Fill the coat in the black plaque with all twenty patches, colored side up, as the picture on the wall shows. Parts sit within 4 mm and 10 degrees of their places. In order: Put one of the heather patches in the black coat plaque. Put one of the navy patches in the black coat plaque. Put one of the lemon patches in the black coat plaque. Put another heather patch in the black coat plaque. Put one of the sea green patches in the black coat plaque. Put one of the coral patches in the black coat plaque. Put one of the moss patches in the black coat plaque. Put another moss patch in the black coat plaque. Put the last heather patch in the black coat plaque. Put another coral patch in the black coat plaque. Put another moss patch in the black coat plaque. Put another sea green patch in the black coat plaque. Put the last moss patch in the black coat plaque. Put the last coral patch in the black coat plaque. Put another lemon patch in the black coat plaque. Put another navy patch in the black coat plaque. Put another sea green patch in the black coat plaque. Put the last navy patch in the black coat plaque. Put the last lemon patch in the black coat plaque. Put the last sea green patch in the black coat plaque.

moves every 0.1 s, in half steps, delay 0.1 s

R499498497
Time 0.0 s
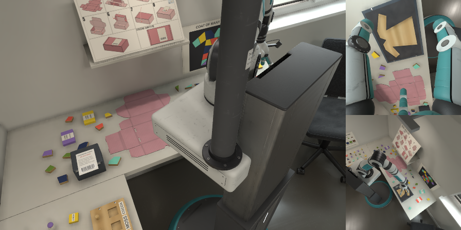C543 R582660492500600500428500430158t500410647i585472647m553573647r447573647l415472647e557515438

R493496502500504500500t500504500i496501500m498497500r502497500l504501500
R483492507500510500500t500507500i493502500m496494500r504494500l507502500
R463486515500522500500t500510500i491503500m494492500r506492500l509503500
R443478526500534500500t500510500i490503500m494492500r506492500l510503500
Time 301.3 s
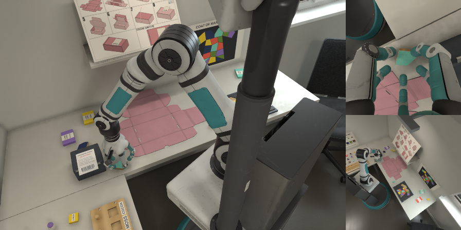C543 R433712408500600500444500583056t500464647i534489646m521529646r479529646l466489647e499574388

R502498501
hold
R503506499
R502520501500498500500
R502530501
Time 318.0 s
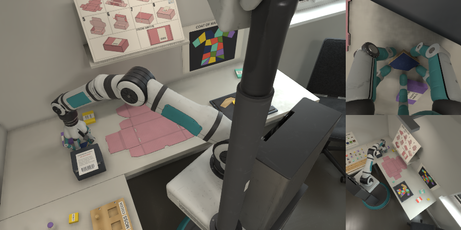C543 R380718437500600500401500512056t500465646i534489647m521529647r479529647l466489647e467612404

Rt500504501i494502500m497495500r503495500l505501500
Rt500505500
Rt500506500i494502500m497495500r503495500l505502500
Rt500506500i494502500m496495500r504495500l505502500
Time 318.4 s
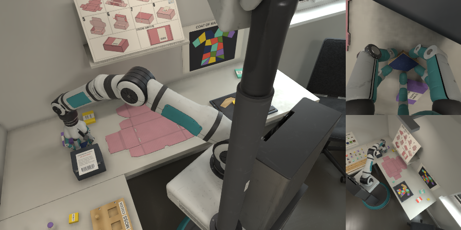C543 R380718437500600500401500512046t500469647i529490647m518525647r482525647l470490647e467612404

Rt500505500i499501500m496495500l501500500
Rt500500499i499500499m499499499r504495499
Rt500500499r504495500
hold
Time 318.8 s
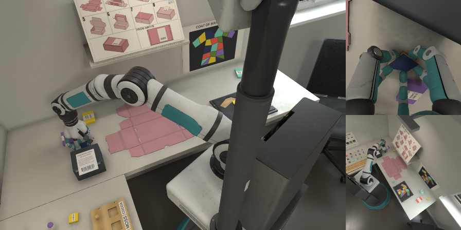C543 R380718437500600500401500512040t500470647i529491647m517524647r486520647l470490647e467612404

Rr503496500
Rr503495500
Rt500503499i496501499m498497499r502497498l504501498
R503496499t500504498i494502497m497495498r503496497l506502497
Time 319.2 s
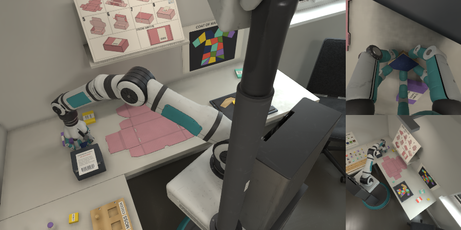C543 R380718437500600500401500512037t500470647i529490647m517524647r488517648l470490647e467612404

R502488501l506502498
R501476504
R498462514i495502498
R494456519l505501499
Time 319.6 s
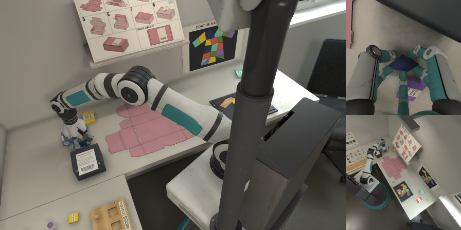C543 R380714438500600500401500511036t500471646i528491646m517523646r488517647l471491647e468611404

R496468513
hold
hold
R504498501
R506498502
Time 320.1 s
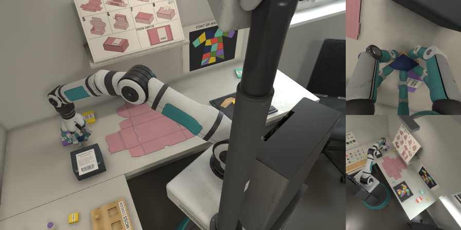C543 R379710440500600500401500512036t500471646i528491646m517523646r488517647l471491647e468611405

R515496505500502500500
R528496511500504500500
R553498519500510500500
R577498527500514500500
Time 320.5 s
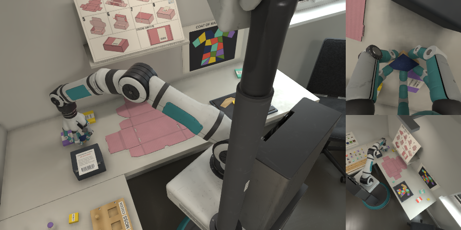C543 R383710442500600500401500514036t500471646i528491646m517523646r488517647l471491647e471606406

R601496537500518500500
R618496545500520500500m499496498l505500498
R625498549500522500500
R626498547500522500500
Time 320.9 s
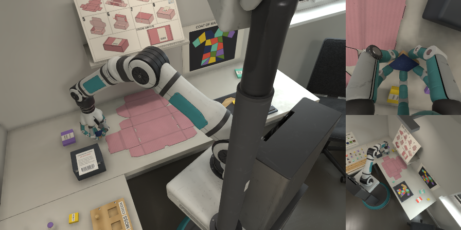C543 R405710450499600500404499527036t500471646i528491646m517523646r488517646l471491647e484592409

R626498547501522498500
R626498547501522498500
R626498547501522498500
R626498547500522500500
